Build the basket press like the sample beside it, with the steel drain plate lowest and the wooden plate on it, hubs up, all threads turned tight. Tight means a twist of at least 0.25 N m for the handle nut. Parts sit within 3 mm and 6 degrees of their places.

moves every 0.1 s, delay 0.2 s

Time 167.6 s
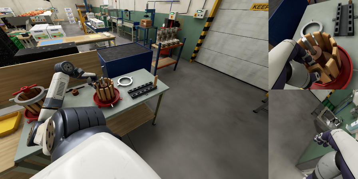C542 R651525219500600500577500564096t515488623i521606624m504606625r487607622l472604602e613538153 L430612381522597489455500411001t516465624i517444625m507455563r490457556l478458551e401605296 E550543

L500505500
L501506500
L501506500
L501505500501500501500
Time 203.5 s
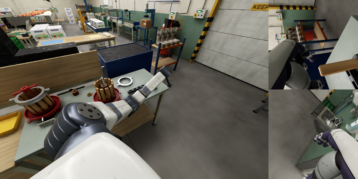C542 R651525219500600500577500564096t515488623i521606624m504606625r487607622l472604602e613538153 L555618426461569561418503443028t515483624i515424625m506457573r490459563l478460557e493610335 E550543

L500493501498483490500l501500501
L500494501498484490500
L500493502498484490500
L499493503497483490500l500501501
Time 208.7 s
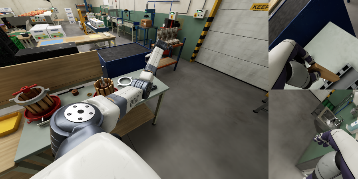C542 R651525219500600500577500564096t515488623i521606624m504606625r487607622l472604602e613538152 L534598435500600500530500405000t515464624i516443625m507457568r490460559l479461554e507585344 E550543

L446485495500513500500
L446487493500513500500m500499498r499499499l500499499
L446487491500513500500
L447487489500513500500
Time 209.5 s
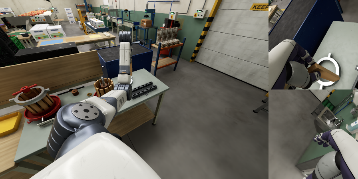C542 R651525219500600500577500564096t515488623i521606624m504606625r487607622l472604602e613538153 L489586431500600500492500400000t515464624i516443625m507455563r490459557l478459551e482595349 E550543

L450488480499512500500
L455489481499511500500
L460491482500510500500e455499499
L461493482500510500500e431500491
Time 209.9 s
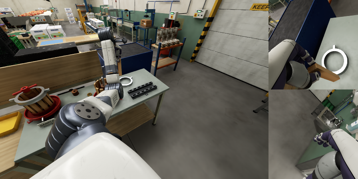C542 R651525219500600500577500564096t515488623i521606624m504606625r487607622l472604602e613538153 L468581423500600500474500403001t515464624i516443625m507455563r490458556l478458551e469595351 E550543

L456492477499511500500e419496484
L453490473499512499500e424492479
L453491471500513499500e434491476
L455493470500513500500e443491473
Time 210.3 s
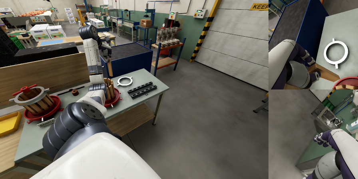C542 R651525219500600500577500564096t515488623i521606624m504606625r487607622l472604602e613538152 L450577415499600500459500409001t515464624i516443625m507455563r490458556l478458551e444595347 E550543

L456496468499513500500e449491470
L457500466499513500500e454494466
L460506464500513499500e461499464
L467515465500512500500e469505463
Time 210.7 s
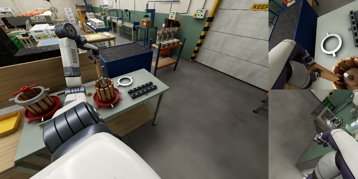C542 R651525219500600500577500564096t515488623i521606624m504606625r487607622l472604602e613538153 L431574402500600500443500418001t515464624i516443625m507455563r490458556l478458551e419591337 E550543

L477524470499511500500e477511464
L490533479499510500500e482513464
L502543488499511500500e483511462
L511549495500512500500e483506463
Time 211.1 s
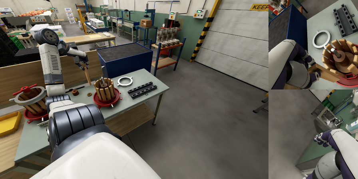C542 R651525219500600500577500564096t515488623i521606624m504606625r487607622l472604602e614538153 L417581387500600500428500430001t515464624i516443625m507455563r490458556l478458551e404594318 E550543

L517550502500512500500e487502472
L518546506500511500500t503485495r500499500e495504485
L515539507500508500500
L510528505500505499500
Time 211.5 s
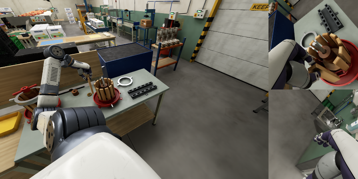C542 R651525219500600500577500564096t515488623i521606624m504606625r487607622l472604602e613538153 L422601386500600500417500444001t515464624i516443625m507455563r490458556l478458551e399596307 E550543

L504513502
L501503500500501500500
hold
hold
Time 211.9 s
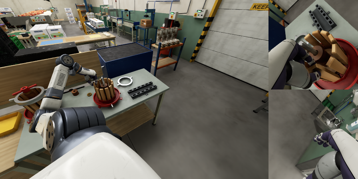C542 R651525219500600500577500564096t515488623i521606624m504606625r487607622l472604602e613538152 L425611387500600500414500449001t516465624i516443625m507455563r490457556l478458551e400598306 E550543

hold
L501500501
L503500501500499500500
L504501501
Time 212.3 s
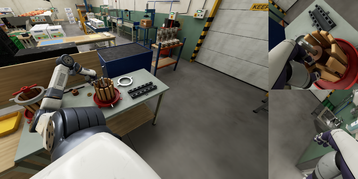C542 R651525219500600500577500564096t515488623i521606624m504606625r487607622l472604602e613538153 L425611387500600500414500449001t516465624i516443625m507455563r490457556l478458551e400598306 E550543

L503501501
L502502501
L501504501
L499505500
